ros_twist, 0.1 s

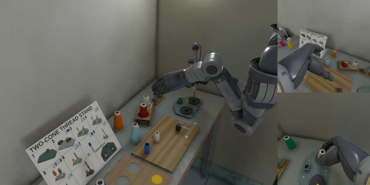R 471 -306 154, 49 -13 -86, -18 -98 5, 19, tips 15 29 124, 23 63 125, 6 63 125, -10 43 56, -22 42 51. L 452 119 352, 44 -41 -80, -73 -69 -4, 96, tips 15 12 123, 21 -106 124, 4 -106 125, -13 -107 122, -28 -104 102. Base. Camera 78 919 865, 47 -71 -53, -84 -54 -2

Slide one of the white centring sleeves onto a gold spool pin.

right_twist: {linear: {x: -0.010, y: -0.076, z: -0.046}, angular: {x: -0.02, y: 0.04, z: -0.28}}
right_gripper: {position: 0.005}
right_thumb: {thumb_x: 0.000, thumb_y: 0.000, thumb_z: 0.000}
right_index: {index_x: 0.000, index_y: 0.000, index_z: 0.000}
right_middle: {middle_x: 0.000, middle_y: 0.000, middle_z: 0.000}
right_ring: {ring_x: 0.000, ring_y: 0.000, ring_z: 0.000}
right_little: {little_x: 0.000, little_y: 0.000, little_z: 0.000}
left_twist: {linear: {x: 0.000, y: 0.000, z: 0.000}, angular: {x: 0.00, y: 0.00, z: 0.00}}
left_gripper: {position: 0.096}
left_thumb: {thumb_x: 0.000, thumb_y: 0.000, thumb_z: 0.000}
left_index: {index_x: 0.000, index_y: 0.000, index_z: 0.000}
left_middle: {middle_x: 0.000, middle_y: 0.000, middle_z: 0.000}
left_ring: {ring_x: 0.000, ring_y: 0.000, ring_z: 0.000}
left_little: {little_x: 0.000, little_y: 0.000, little_z: 0.000}
cmd_vel: {linear: {x: 0.000, y: 0.000}, angular: {z: 0.00}}
